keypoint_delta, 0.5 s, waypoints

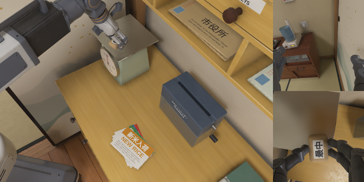R -78 611 635, 25 93 26, 73 -1 -68, 35, tips 0 -27 145, 12 26 147, -12 26 147. L -758 559 787, 73 39 57, 52 22 -82, 126, tips 0 75 145, 12 -74 147, -12 -74 147. Camera 879, 0 83 56, 100 1 0

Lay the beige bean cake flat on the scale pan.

R514512572514498493492499513t500506499i500496499m500496499 L500500500500500499500500500
